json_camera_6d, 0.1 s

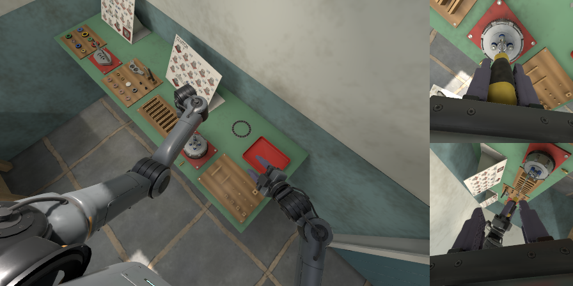R 153 84 729, -38 -48 79, -44 84 30, 52. L -111 -93 912, -1 39 92, 99 16 -6, 32. Base. Head 31 67. Camera 1837, 0 -39 -92
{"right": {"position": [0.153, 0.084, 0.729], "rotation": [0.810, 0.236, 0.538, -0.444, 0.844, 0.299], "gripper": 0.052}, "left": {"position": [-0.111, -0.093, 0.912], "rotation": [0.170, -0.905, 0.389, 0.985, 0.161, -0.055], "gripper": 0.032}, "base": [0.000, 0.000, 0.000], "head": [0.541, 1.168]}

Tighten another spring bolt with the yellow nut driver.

{"right": {"position": [0.153, 0.084, 0.729], "rotation": [0.810, 0.235, 0.537, -0.445, 0.843, 0.301], "gripper": 0.052}, "left": {"position": [-0.112, -0.093, 0.912], "rotation": [0.570, -0.754, 0.325, 0.821, 0.529, -0.212], "gripper": 0.000}, "base": [0.000, 0.000, 0.000], "head": [0.539, 1.168]}
